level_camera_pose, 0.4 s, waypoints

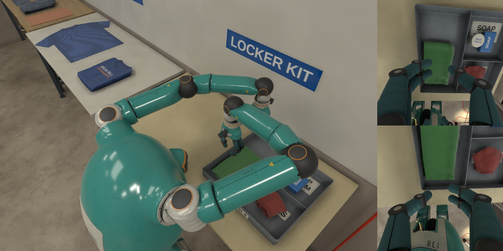R 146 813 655, 2 100 0, 64 -1 -76, 31, tips 0 -25 145, 12 23 146, -12 23 146. L 284 812 763, 7 100 1, 63 -4 -77, 30, tips 0 24 145, 12 -23 146, -12 -23 147. Base. Camera 1856, -2 72 70, 100 3 0
R536703414502600500564499424031t500500500i500500500m500500500 L571703441507600501563496423030t500500500i500500500m500500500 B500500500

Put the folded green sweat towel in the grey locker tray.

done
